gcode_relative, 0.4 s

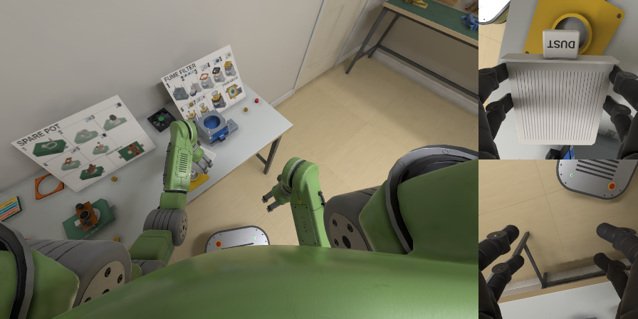R 232 -190 179, 0 0 -100, -26 97 0, 79, tips 18 -48 147, 18 47 146, -18 48 147, -18 -48 147. L 479 123 92, 0 1 -100, 62 78 0, 95, tips 18 57 148, 18 -55 147, -18 -55 147, -18 57 147. Base. Camera 93 -11 850, 44 -7 -89, -17 -99 0

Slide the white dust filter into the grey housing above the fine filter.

T1 G91 G1 X0.2 Y-0.4 Z-0.1 A0.0 B0.0 C0.0 S79.6
T2 G91 G1 X21.0 Y-90.7 Z7.5 A0.5 B0.4 C32.7 S80.5
